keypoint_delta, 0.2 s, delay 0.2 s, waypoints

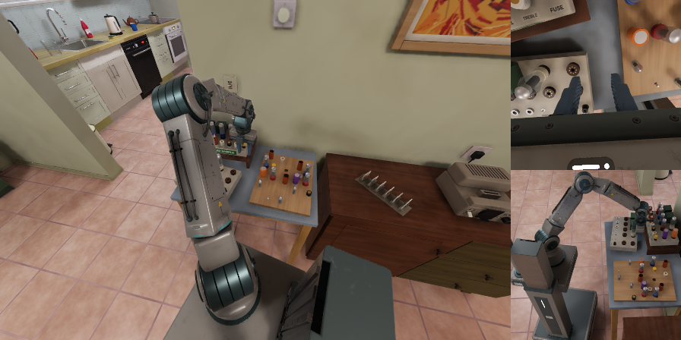R -52 580 662, -1 100 1, 94 1 -35, 39. Base. Head -67 47. Camera 773, 0 73 68, 100 0 0

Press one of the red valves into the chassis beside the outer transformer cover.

R596517488503501499503500498 B500500500 E500500
